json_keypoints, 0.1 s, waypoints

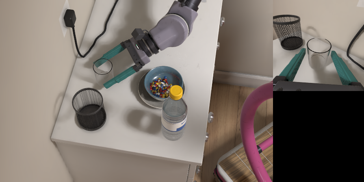R 618 575 894, 16 92 -35, 98 -18 -2, 72. Camera -31 846 1933, 45 -26 -86, -56 -83 -4
{"arm": {"points": [598.5, 464.6, 936.5, 572.7, 583.5, 895.0, 663.3, 567.0, 893.5]}}

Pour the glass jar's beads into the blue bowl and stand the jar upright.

{"arm": {"points": [594.8, 443.3, 951.0, 568.3, 561.8, 908.6, 658.9, 545.4, 906.5]}}
